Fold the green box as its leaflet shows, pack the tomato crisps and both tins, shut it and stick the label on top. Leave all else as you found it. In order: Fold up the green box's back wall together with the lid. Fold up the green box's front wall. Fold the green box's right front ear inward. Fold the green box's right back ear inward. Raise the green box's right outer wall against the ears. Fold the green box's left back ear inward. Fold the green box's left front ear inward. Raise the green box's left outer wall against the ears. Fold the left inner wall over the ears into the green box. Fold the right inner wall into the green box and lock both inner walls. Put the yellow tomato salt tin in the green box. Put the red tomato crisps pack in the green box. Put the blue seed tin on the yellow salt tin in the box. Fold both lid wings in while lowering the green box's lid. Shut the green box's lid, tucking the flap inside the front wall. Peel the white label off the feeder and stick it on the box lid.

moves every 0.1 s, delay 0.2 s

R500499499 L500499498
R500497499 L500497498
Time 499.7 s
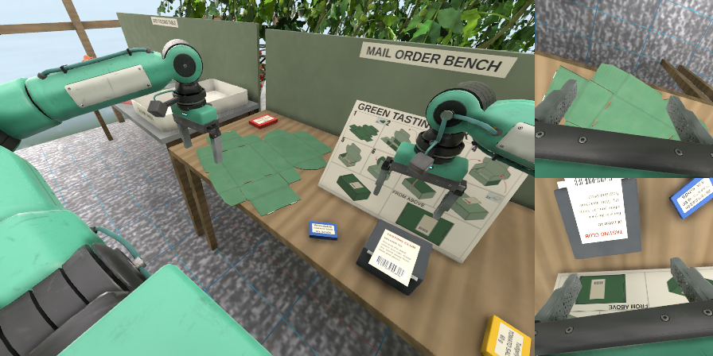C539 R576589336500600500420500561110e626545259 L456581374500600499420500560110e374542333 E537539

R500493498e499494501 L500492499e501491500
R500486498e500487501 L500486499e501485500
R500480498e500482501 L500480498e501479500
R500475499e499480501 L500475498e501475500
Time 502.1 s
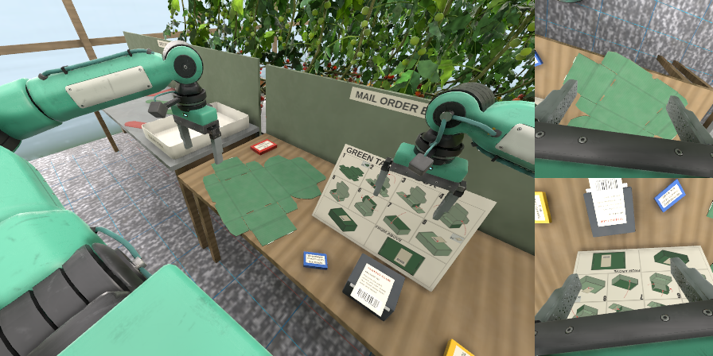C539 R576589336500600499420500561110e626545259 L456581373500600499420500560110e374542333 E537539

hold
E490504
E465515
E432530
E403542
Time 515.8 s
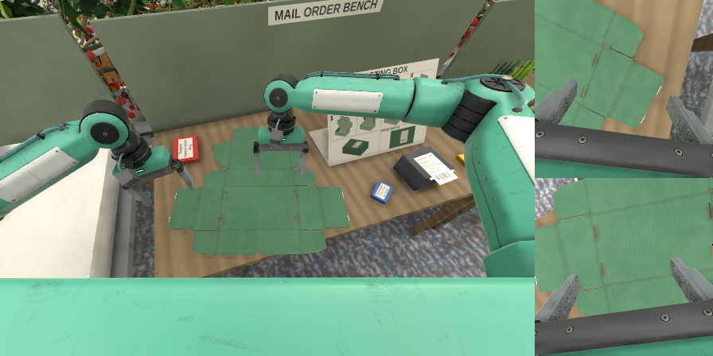C555 R507626342500595467400500500110e595564331 L449625319521597485404518480110e357594287 E500555

L548503480504506505500e537493548
L540502480504506505500e536490542
L532503481505506506500e533487537
L525503482505505506500e531483533
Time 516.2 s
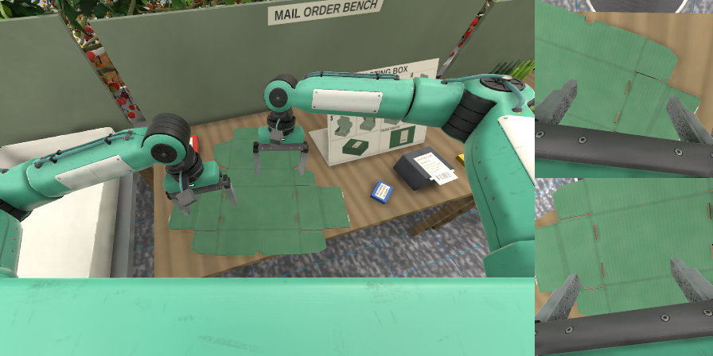C555 R507626342500595467400500500110e595564331 L468626312513598489401512488110e373591307 E500555

L519503484505504505500e528483527
L514502486505504504500e523484521
L510502489504503504500e519485517
L506502491503502503500e515491511
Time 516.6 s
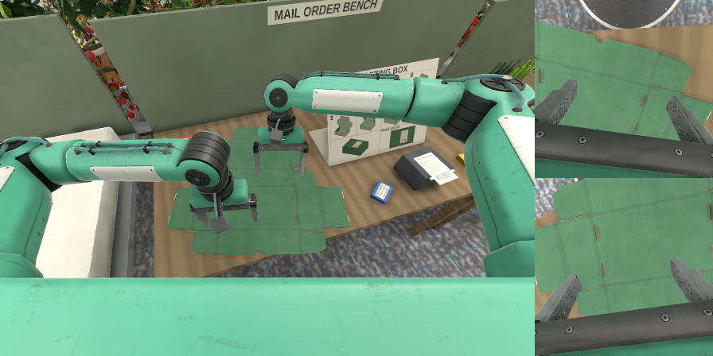C555 R507626342500595467400500500110e595564331 L478628304503600497400503497110e385584320 E500555

L504501494502502502500e509494507
L502500497e504496503
hold
hold
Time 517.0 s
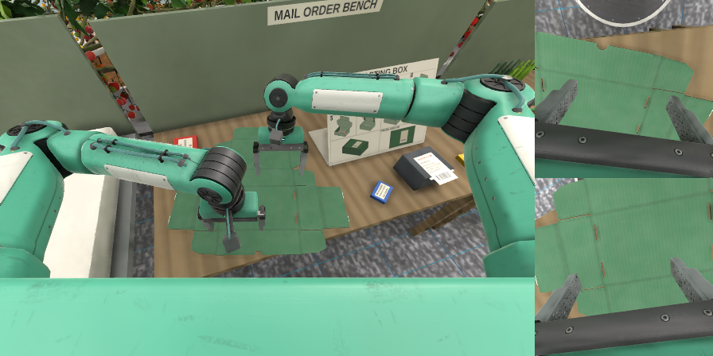C555 R507626342500595467400500500110e595564331 L480629302500600500400500500110e390581324 E500555

hold
hold
L500499498
hold
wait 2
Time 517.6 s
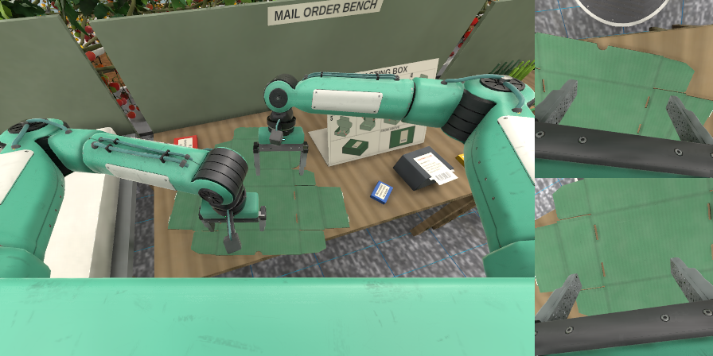C555 R507626342500595467400500500110e595564331 L480629301500600500400500500110e390581323 E500555

R489523499500500500485 L508515486501500500460
R480547499500500500480 L515531473501500500460
R481557498 L518537468500500500460
R488553498 L517534471500500500460
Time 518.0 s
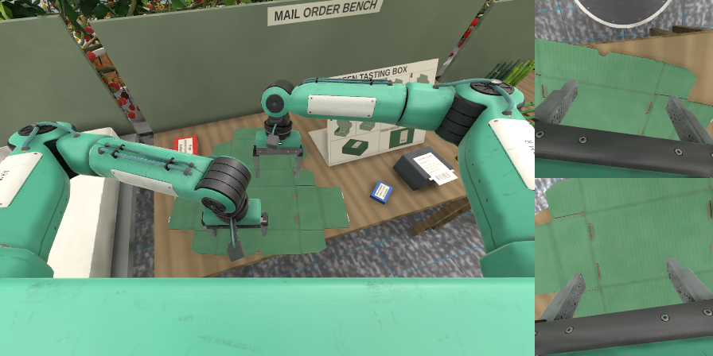C555 R503636342500594467400500500090e590570332 L483636296500600500400500500087e395587324 E500555

R495545498 L511521481500500500460
R499536498 L504506492500500500460
R500527499 L500500498500500500472
R500519499e496508499
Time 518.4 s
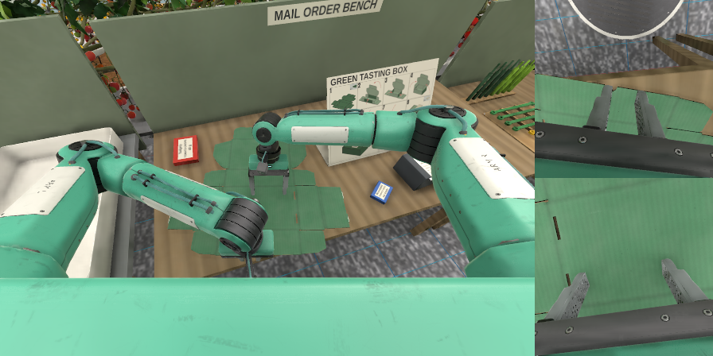C555 R500656342500594467400500500090e585582331 L487645288500600500400500499008e402596324 E500555

R500510499
hold
hold
hold
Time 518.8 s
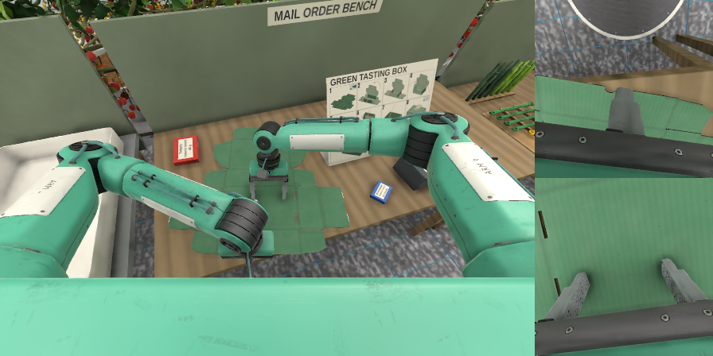C555 R499660343500595467400500500089e584583332 L487645288500600500400500499000e402596324 E500555

hold
L500499501
hold
hold
hold
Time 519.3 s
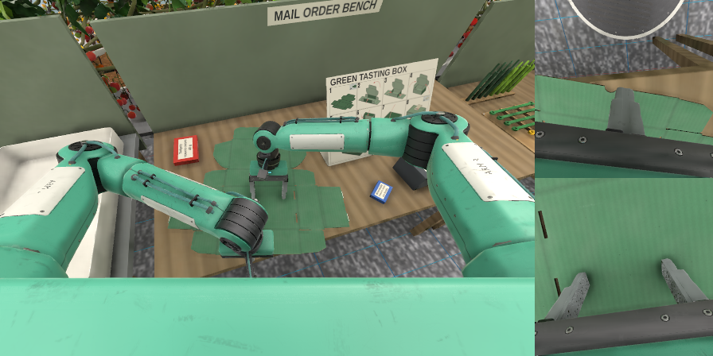C555 R499660342500594467400500500089e584583332 L488645289500600500400500499000e402596324 E500555

hold
R500507499500500498500
R500503499500500492500
R501499500501500486500
R507500505501500488500
R513503509500500495500
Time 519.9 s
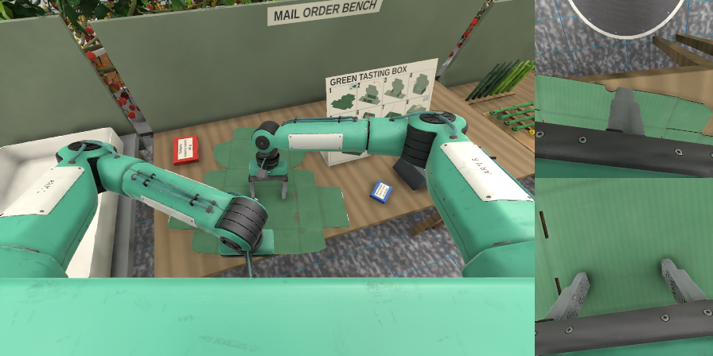C555 R499659342508594467400508499090e579581333 L487645289500600500400500499000e402596324 E500555

R514508509500501504500
R510512504501501510500 L501503501
R507511501501501507500 L501518505
R505508500501501501500 L500534508500501500500e492510492
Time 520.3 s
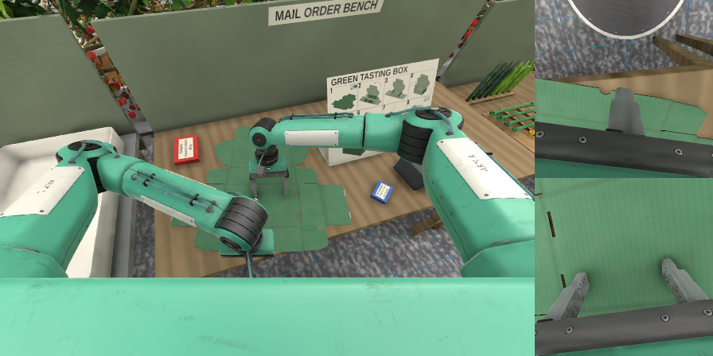C555 R502660345501594467400501498091e585583331 L488646289500600500400500500000e402596324 E500555

L498536506e493510492
L499530503
L501522500
L501516499
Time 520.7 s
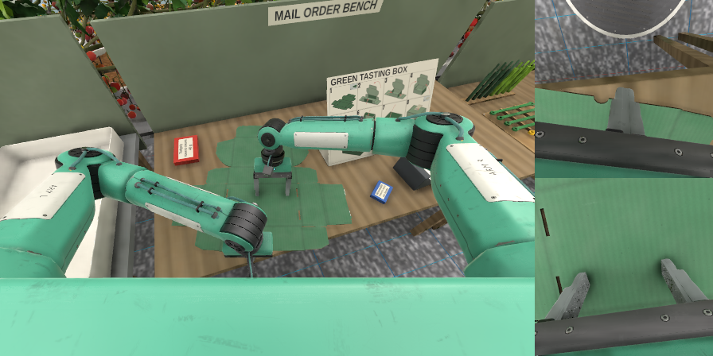C555 R503660345500595467400500499089e586583331 L487658291500600500400500500000e400600321 E500555

L500508500
hold
hold
L499504510
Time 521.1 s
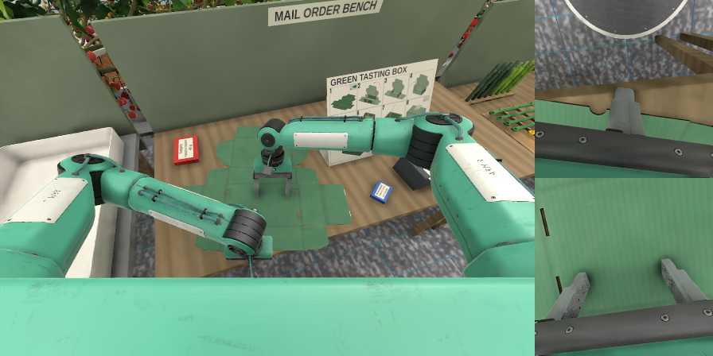C555 R503660346500595468400500499089e586583332 L487662292500600500400500501000e399602320 E500555

L498501519500499500500
L498500519
L499499509
L500494505
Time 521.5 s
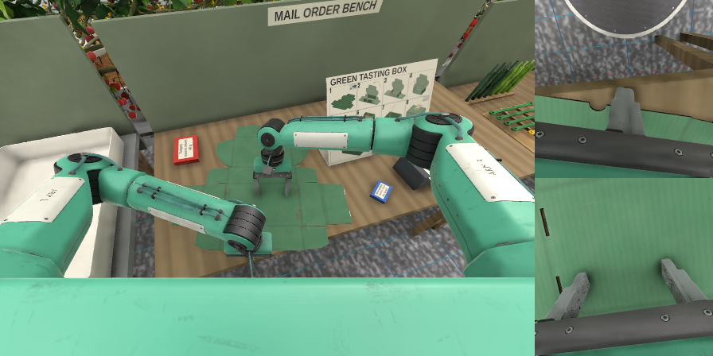C555 R503660346500595468400500499089e586583332 L487662295500600499400500500000e397600320 E500555

L500486505
L501479508
L501475510e500483508
L500475512e499481508
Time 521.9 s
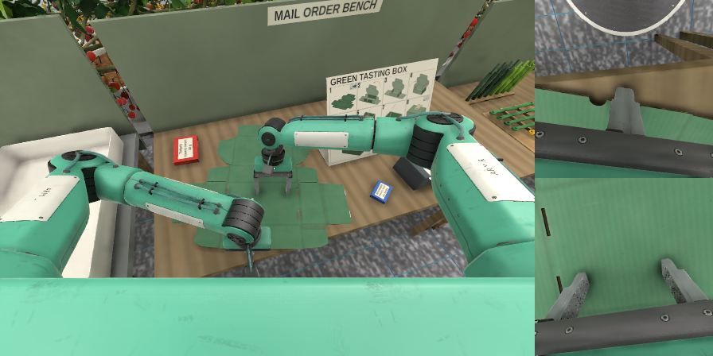C555 R503660346500595468400500500090e586583331 L486657297500600500400500500000e397598321 E500555

L500479512
L500497494
L501517476501500500500
L501527477502500500500
